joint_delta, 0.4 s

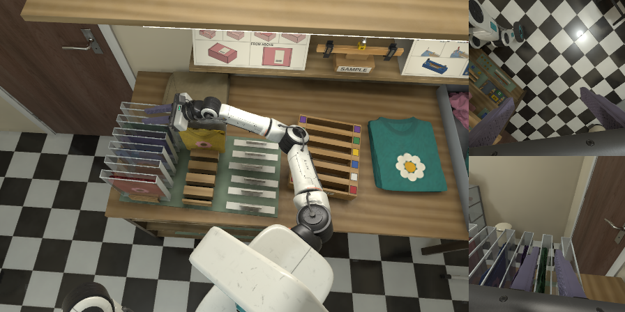R joints 66 45 -54 81 -99 37 -11, 726 -184 287, 75 54 -37, 58 -81 0, 31. L joints 128 -2 84 105 55 91 81, 260 529 331, 8 -6 -100, -6 100 -6, 128. Torso joints 394. Base. Camera 109 22 1253, 26 -29 -92, -74 -67 -1

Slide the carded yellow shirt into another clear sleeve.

R429676528666582447490514 L502500498497498503501500 T498 B500500500
